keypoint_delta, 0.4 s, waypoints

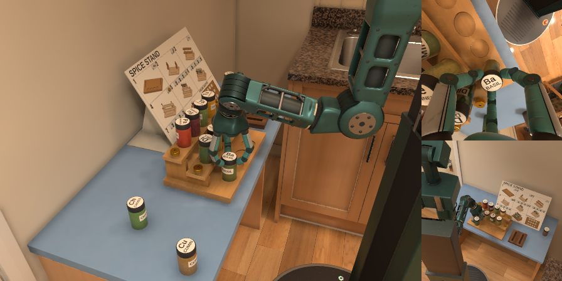R 35 591 765, 0 100 0, 11 0 -99, 38, tips 0 -27 152, 23 13 153, -25 14 152. Base. Camera 680, -2 57 82, 100 3 0

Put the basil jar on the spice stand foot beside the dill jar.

R500488499499500511501500493t500495500i504503500m496503500 B500500500
